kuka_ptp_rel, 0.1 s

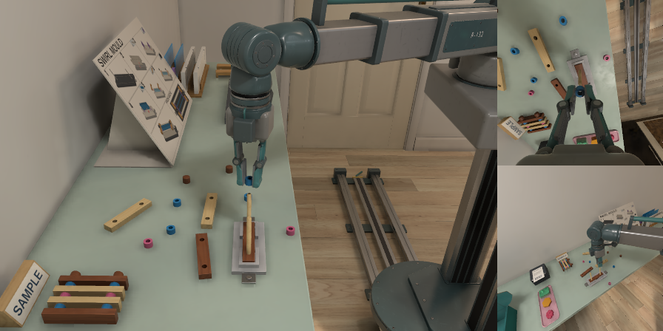R joints -34 94 139 124 0 -94 -40, 645 408 135, 0 0 -100, -97 26 0, 15. Torso joints 680. Camera 649 1088 554, 0 -86 -50, -100 0 1

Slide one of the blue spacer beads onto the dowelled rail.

PTP_REL {A1 -0.04, A2 -0.55, A3 -0.3, A4 -0.3, A5 -0.01, A6 0.55, A7 0.04}
GRIP(0.0)
